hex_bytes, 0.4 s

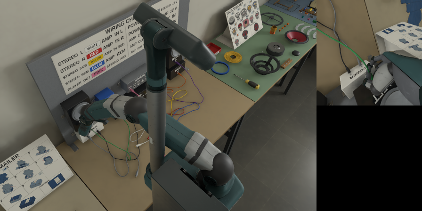R -372 1161 820, 0 71 71, -57 58 -58, 0, tips 19 38 104, 23 53 106, 7 44 69. Base. Camera 1326, 0 77 64, 100 0 0

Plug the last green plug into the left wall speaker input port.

7CD80D827800800800FFF8168657C780F7A27B48008027C5800800800
